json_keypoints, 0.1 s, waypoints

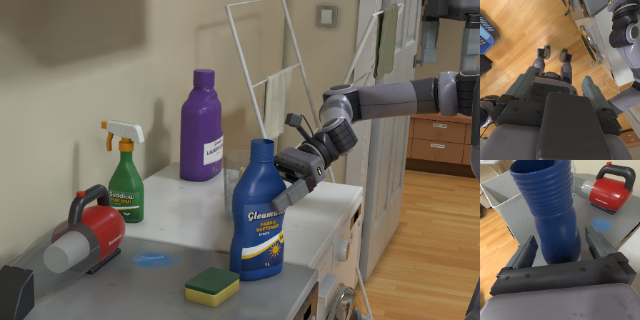R 612 -184 157, 88 15 -45, 18 -98 1, 94. L 341 -24 430, 0 0 -100, 0 -100 0, 94. Camera 1307 1073 610, -44 -86 -26, -89 45 4
{"right": {"points": [506.2, -202.0, 211.3, 601.6, -127.5, 156.5, 621.8, -239.7, 157.7]}, "left": {"points": [340.8, -23.5, 550.0, 340.7, -80.6, 430.1, 340.5, 33.4, 430.0]}}

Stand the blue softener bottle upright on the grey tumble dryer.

{"right": {"points": [457.5, -211.6, 241.8, 552.4, -136.5, 187.2, 572.6, -248.6, 187.0]}, "left": {"points": [340.7, -23.5, 550.2, 340.6, -80.6, 430.2, 340.5, 33.4, 430.2]}}
